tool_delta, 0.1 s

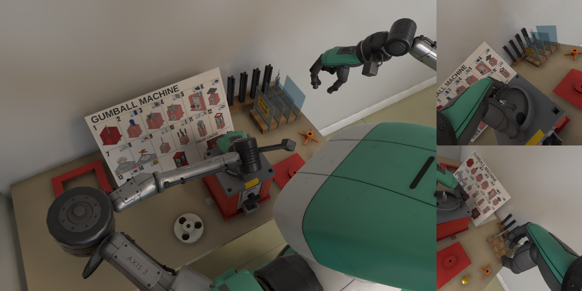R 294 607 604, -2 100 0, -82 -1 58, 23, tips 15 28 124, 24 66 126, 6 65 125, -10 40 66, -21 39 60. L 64 736 449, 4 100 2, 22 2 -98, 96, tips 14 12 123, 21 -103 125, 4 -99 125, -13 -94 121, -28 -95 107. Base. Camera 925, 1 83 56, 100 -1 0

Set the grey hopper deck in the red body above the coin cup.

R500500499500500500501t500500500m500499500r500500500l500500500 L501501502500500500487t502465504i499516503m500511500r500500500l500500500 B500500500
